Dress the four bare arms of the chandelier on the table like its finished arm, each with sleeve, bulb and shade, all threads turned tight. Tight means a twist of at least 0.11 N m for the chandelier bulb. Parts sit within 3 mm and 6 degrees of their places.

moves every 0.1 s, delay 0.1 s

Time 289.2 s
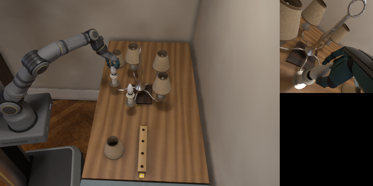C550 R463736498498600502593502463020t510516604i518559605m506537559e389679444

Rt496509500i503491499
Rt505512499i496488498
Rt509513498i493487496
Rt510508499i494490497
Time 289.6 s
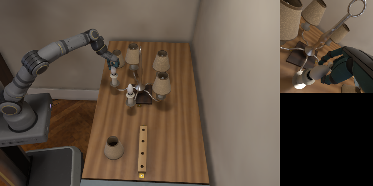C550 R463736498498600502593502463006t501525604i526551605m506537559e389679444

Rt510507499
Rt510507498i494491496
Rt510508498i493491496
R500500500t511509497i493491496
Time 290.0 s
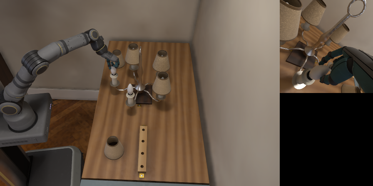C550 R464735498498600502593502463009t504523604i524552605m506537559e389679444

Rt511510497i493490496
Rt511511497i494489496
Ri495489496
Rt509513496
